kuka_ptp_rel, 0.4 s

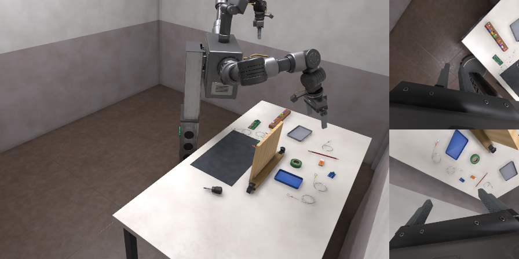R joints 6 113 9 112 -73 20 111, 421 -547 404, 36 6 -93, -17 99 -1, 110. L joints 4 131 8 113 -72 40 119, 372 503 470, 15 -3 -99, -11 -99 2, 22. Torso joints 792. Base. Camera -176 -1651 1031, 5 84 -54, 100 -2 6

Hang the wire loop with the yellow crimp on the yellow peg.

R: PTP_REL {A1 17.81, A2 -11.28, A3 -18.64, A4 -0.09, A5 3.01, A6 -7.80, A7 -17.85}
L: PTP_REL {A1 0.03, A2 -0.11, A3 -0.04, A4 0.12, A5 0.03, A6 -0.13, A7 0.07}
SET_torso({t1 0.9})
